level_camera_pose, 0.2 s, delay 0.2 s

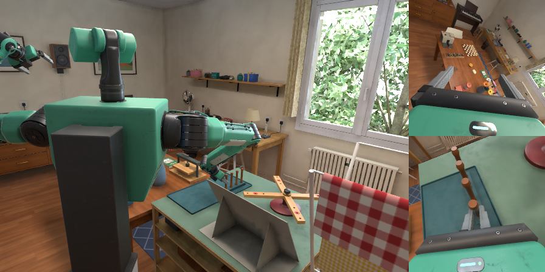R 151 708 1389, 59 73 35, 50 1 -86, 13. L -786 40 1219, 4 44 90, 90 -41 16, 110. Base. Camera 786, 1 29 96, 100 -3 0
R538677597559573535550501414013 L303510555504544590590459516110 B500500500

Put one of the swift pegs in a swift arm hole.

R543661596559573535550501414000 L303510555504543590590459516110
